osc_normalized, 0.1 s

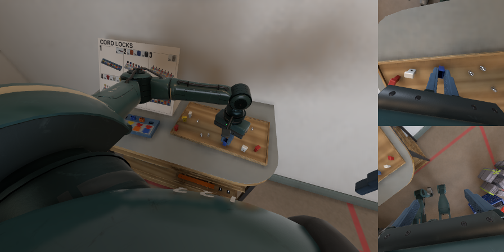R 343 -176 1032, 0 0 -100, 0 -100 0, 110. L 455 160 807, -1 0 -100, 2 100 0, 14. Base. Head 40 48. Camera 90 50 1280, 52 43 -74, 64 -77 0

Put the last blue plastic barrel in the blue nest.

[0.000, 0.000, 0.000, 0.000, 0.000, 0.000, -1.00, 0.000, 0.000, 0.025, 0.000, 0.000, 0.000, 0.99, 0.000, 0.000, 0.000, 0.000, 0.000]
